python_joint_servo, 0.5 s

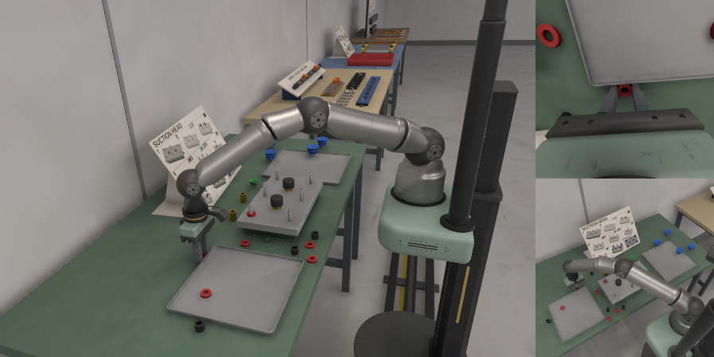R joints -35 63 2 56 -2 62 37, 594 410 15, 0 0 -100, -2 100 0, 26. Torso joints 522. Base. Camera 60 1218 700, 33 -84 -44, -94 -35 -5
arm.servo_j([-0.619, 1.092, 0.039, 0.969, -0.038, 1.085, 0.639])
arm.gripper.move(0.026)
torso.move(0.522)
base.move(0.000, 0.000, 0.000)

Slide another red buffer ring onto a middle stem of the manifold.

arm.servo_j([-0.617, 1.072, 0.039, 0.972, -0.037, 1.102, 0.637])
arm.gripper.move(0.016)
